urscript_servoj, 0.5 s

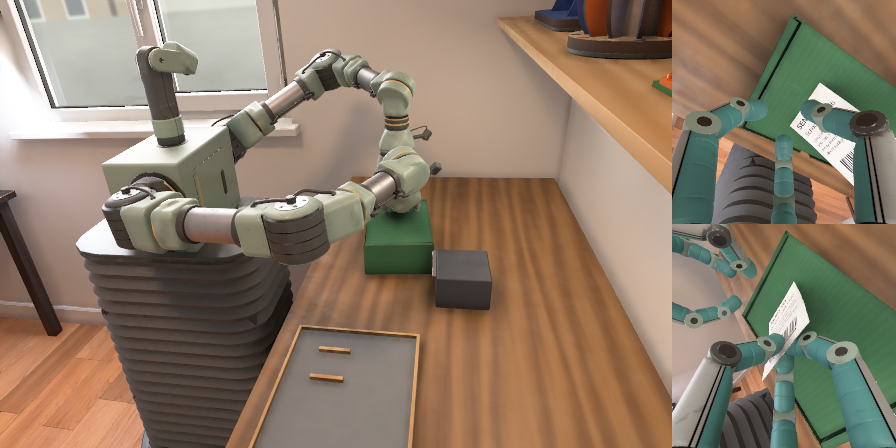R joints 96 21 -92 83 -67 61 -64, 524 97 140, -11 76 -64, 9 -64 -76, 0, tips 0 -7 145, 5 4 143, -5 3 143. L joints 123 35 -118 94 -94 98 -6, 513 212 145, -1 0 -100, 90 -43 -1, 36, tips 0 26 147, 23 -13 147, -22 -13 147. Torso joints 245. Base. Camera 596 -934 622, -19 87 -46, 98 18 -7
servoj([1.6805, 0.3580, -1.6037, 1.4558, -1.1639, 1.0622, -1.1105]) # right
rq_move(255) # right
set_thumb([0.000, -0.007, 0.145]) # right
set_index([0.005, 0.004, 0.143]) # right
set_middle([-0.005, 0.003, 0.143]) # right
servoj([2.1526, 0.6117, -2.0618, 1.6347, -1.6354, 1.7177, -0.0980]) # left
rq_move(191) # left
set_thumb([0.000, 0.026, 0.147]) # left
set_index([0.023, -0.013, 0.147]) # left
set_middle([-0.022, -0.013, 0.147]) # left
set_torso([0.245])
set_base([0.000, 0.000, 0.0000])

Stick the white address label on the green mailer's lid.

servoj([1.6133, 0.3951, -1.6186, 1.4778, -1.1828, 1.0299, -1.1492]) # right
rq_move(206) # right
set_thumb([0.000, 0.018, 0.127]) # right
set_index([-0.020, -0.011, 0.120]) # right
set_middle([0.021, -0.013, 0.120]) # right
servoj([2.0563, 0.5512, -2.0268, 1.6627, -1.6614, 1.6224, 0.0463]) # left
rq_move(190) # left
set_index([0.022, -0.013, 0.147]) # left
set_base([0.000, 0.000, 0.0003])
